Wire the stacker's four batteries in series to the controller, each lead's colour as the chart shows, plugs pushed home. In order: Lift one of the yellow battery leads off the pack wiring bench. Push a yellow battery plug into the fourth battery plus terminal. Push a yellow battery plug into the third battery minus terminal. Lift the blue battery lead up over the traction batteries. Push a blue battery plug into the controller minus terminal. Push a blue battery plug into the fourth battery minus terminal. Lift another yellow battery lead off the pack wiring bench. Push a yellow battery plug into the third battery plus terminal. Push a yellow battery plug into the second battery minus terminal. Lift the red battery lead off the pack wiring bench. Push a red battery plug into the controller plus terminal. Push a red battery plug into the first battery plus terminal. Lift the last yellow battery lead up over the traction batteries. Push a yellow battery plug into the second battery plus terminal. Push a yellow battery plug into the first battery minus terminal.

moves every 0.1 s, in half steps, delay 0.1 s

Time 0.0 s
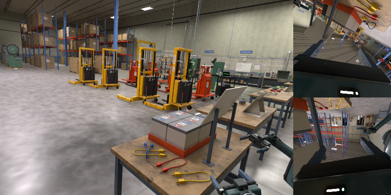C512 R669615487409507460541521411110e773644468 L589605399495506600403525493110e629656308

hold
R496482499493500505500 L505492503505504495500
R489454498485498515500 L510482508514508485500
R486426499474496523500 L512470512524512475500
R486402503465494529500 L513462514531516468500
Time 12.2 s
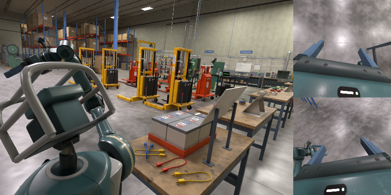C512 R368519418414550492491500600110e434556454 L335591358463573558585500553110e349603269

B571494469
B569493470
B567493471
B564494472
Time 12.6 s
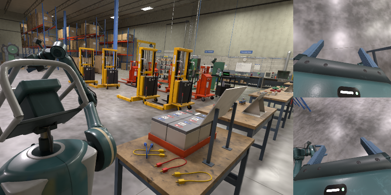C512 R350519444413550500501500600110e419556474 L312591386469573561589500545110e317603297

B562495473
B559495475
B556495476
B552495477
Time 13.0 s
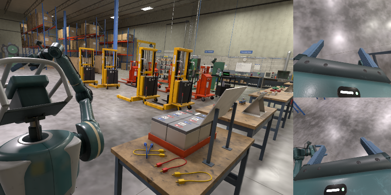C512 R337519467414550507508500600110e408556492 L294591413474573563592500538110e291603324

B549496479
B545497481
B542497482
B537497484
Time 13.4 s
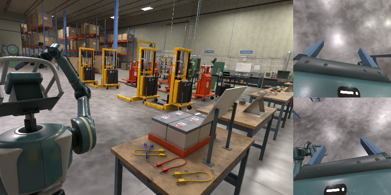C512 R327519486414550513515500599110e399556507 L281591434478573565595500532110e273603347

B533497486
B529498487
B524498489
B519498492
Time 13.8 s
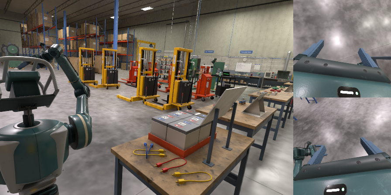C512 R322519499415550516519500598110e395556517 L274591449481573565596500528110e261603363

B515499494
B510500495
B505500497
B503500499
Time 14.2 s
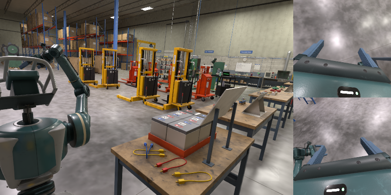C512 R320519504415550518520500598110e392556522 L271591455482573566596500527110e256603371

B505500497
B509500492
B514500487
B519501483
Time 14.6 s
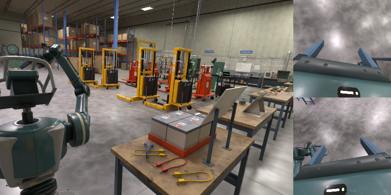C512 R320519507415550519522500598110e392556524 L270591459483573566597500525110e254603374

B524501479
B529501475
B533500471
B537500467
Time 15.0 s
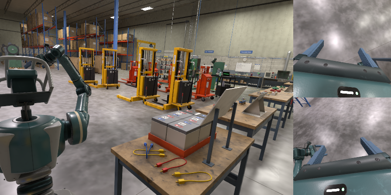C512 R319519518417550525528500596110e392556530 L266591474487573567598500519110e245603388

B541500463
B546501460
B550501456
B553500453
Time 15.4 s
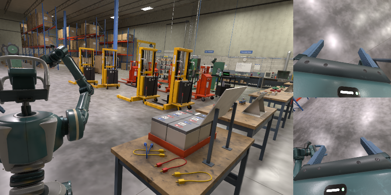C512 R319519538420550534539500592110e393556540 L261591500495573568600500507110e231603416

B556500450
B559500448
B562500445
B565499442
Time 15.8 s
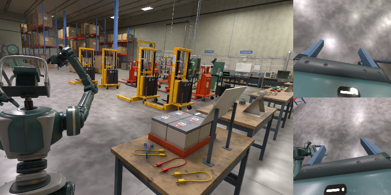C512 R322519564426550546553500585110e396556555 L260591535505573568600500492110e218603456

B568499440
B570499438
B571499437
B573499435
